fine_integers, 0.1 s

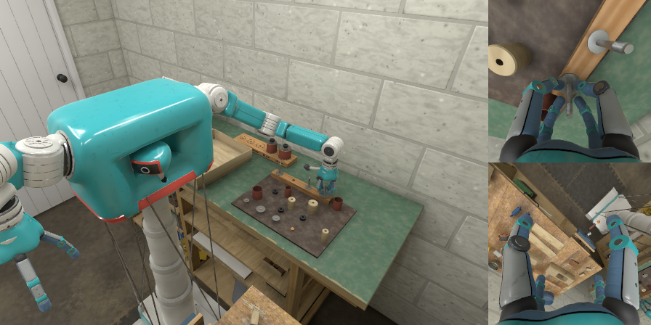R 298 -379 454, 1 -9 -100, 2 100 -9, 126, tips 0 -73 123, 72 0 123, 0 72 123, -72 0 123. L 377 599 66, 0 1 -100, -96 27 0, 24, tips 0 18 124, 20 0 123, 0 -19 123, -20 0 123. Base. Camera 775 -360 901, -55 61 -58, 75 66 -1
29839,-37894,45415,330,31289,-1384,12610,0,-7259,12320,7248,0,12324,0,7240,12327,-7244,0,12325,37728,59875,6588,-18985,24928,95,2413,0,1808,12353,1973,0,12330,0,-1945,12323,-1980,0,12321,0,0,0

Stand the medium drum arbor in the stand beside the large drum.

29843,-37903,45409,332,31289,-1378,12610,0,-7259,12320,7248,0,12324,0,7238,12328,-7244,0,12325,37739,59875,6591,-18983,24927,97,1419,0,1208,12353,1473,0,12330,0,-1445,12323,-1480,0,12321,11,1,0
